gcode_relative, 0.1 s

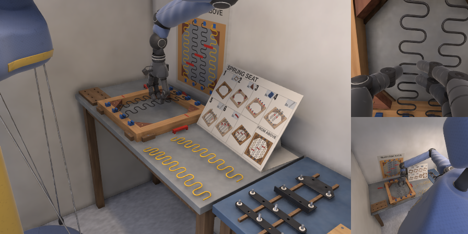R 598 -295 93, 1 2 -100, 36 93 2, 23, tips 0 -24 177, 15 22 178, -15 22 178. Base. Camera -541 -1128 696, 75 49 -45, 55 -84 0

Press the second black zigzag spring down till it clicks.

G91 G1 X0.0 Y0.0 Z0.0 A0.0 B0.0 C0.0 S23.1
